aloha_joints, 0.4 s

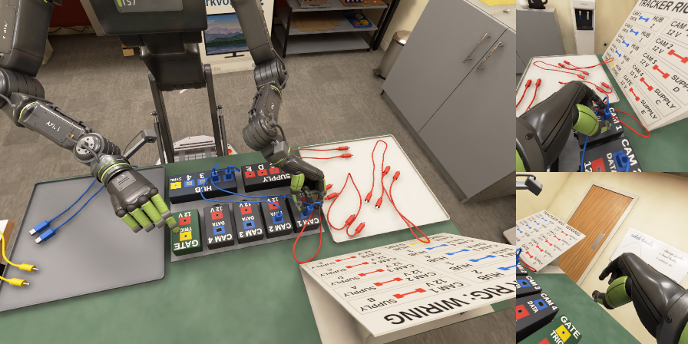R joints 46 24 -63 82 -21 -14 75, 639 8 165, 60 44 -67, 57 35 74, 13, tips 15 27 124, 15 67 125, 6 44 74, -10 40 66, -21 39 60. L joints 27 19 -24 84 -22 -83 123, 609 325 79, 65 1 -76, 1 -100 -1, 13, tips 15 -26 124, 16 -66 125, 6 -43 74, -10 -40 66, -21 -39 60. Torso joints 432. Base. Camera 846 115 625, -54 15 -82, 20 98 5
[0.477, 0.324, -0.411, 1.474, -0.391, -1.444, 2.142, 0.14, 0.015, -0.026, 0.124, 0.016, -0.066, 0.125, 0.006, -0.043, 0.074, -0.010, -0.040, 0.066, -0.021, -0.039, 0.060, 0.811, 0.426, -1.092, 1.430, -0.365, -0.244, 1.302, 0.14, 0.015, 0.027, 0.124, 0.015, 0.067, 0.125, 0.006, 0.044, 0.074, -0.010, 0.040, 0.066, -0.021, 0.039, 0.060, 0.432, 0.000, 0.000, 0.000]

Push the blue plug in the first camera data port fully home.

[0.483, 0.321, -0.411, 1.459, -0.391, -1.435, 2.143, 0.13, 0.015, -0.029, 0.124, 0.015, -0.065, 0.125, 0.006, -0.043, 0.075, -0.010, -0.040, 0.066, -0.021, -0.039, 0.060, 0.811, 0.426, -1.092, 1.430, -0.365, -0.244, 1.302, 0.14, 0.015, 0.027, 0.124, 0.016, 0.067, 0.125, 0.006, 0.044, 0.075, -0.010, 0.040, 0.065, -0.021, 0.039, 0.060, 0.432, 0.000, 0.000, 0.000]
